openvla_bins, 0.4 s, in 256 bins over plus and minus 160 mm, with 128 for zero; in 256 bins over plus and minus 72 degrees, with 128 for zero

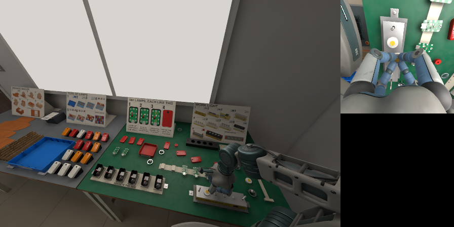R 228 363 565, 0 82 58, 78 -36 52, 13, tips 0 -16 155, 16 0 155, 0 16 155, -16 0 155. Base. Camera 711, 0 -82 -57

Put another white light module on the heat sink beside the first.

131 141 126 128 132 131 0 128 128 128 128 128 128 128 128 128 128 128 128 128 128 128
